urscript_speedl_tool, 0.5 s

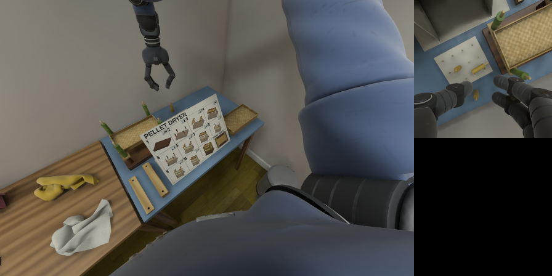R -233 404 645, -5 100 -8, -98 -6 -21, 31, tips 0 -27 176, 15 26 178, -15 26 178. Base. Camera 1478, 0 80 60, 100 0 0

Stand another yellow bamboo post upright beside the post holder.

speedl(in_tool([-0.014, -0.009, 0.131, -0.03, 0.02, 0.67]), a=5)
rq_move(203)
set_thumb([0.000, 0.000, 0.000])
set_index([0.000, 0.000, 0.000])
set_middle([0.000, 0.000, 0.000])
set_base([0.000, 0.000, 0.000])
